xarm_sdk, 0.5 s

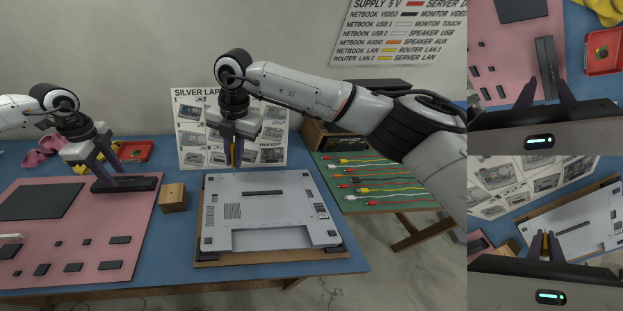R 497 -1 963, -1 0 -100, -47 -88 0, 17. L 489 375 904, 0 0 -100, 100 5 0, 46. Base. Head 0 45. Camera 151 0 1335, 71 0 -71, 0 -100 0
right.set_servo_cartesian([496.5, -1.3, 963.4, 179.7, 0.4, -28.3])
right.set_gripper_position(113)
left.set_servo_cartesian([489.4, 375.1, 904.3, -180.0, 0.3, 93.0])
left.set_gripper_position(308)
base.move(0.0, 0.0, 0.0)
head.move(-0.1, 45.0)

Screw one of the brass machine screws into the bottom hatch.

right.set_servo_cartesian([508.9, 38.8, 953.8, 180.0, 0.1, 36.1])
right.set_gripper_position(0)
left.set_servo_cartesian([490.0, 376.6, 902.0, -180.0, 0.0, 93.1])
base.move(0.0, -0.1, 0.0)
